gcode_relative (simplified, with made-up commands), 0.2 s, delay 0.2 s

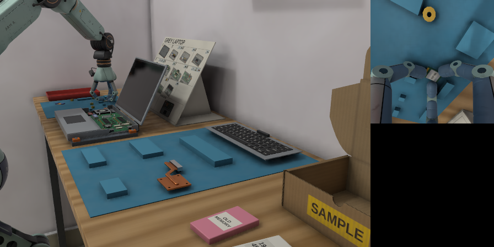R 454 347 0, 0 -1 -100, 100 -8 0, 23, tips 0 -19 132, 18 9 133, -17 9 133. Base. Camera 99 -1183 345, 41 87 -28, 90 -43 -2

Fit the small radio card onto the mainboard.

G91 G1 X-9.8 Y-16.7 Z15.7 A-0.3 B-0.6 C0.0 S7.8
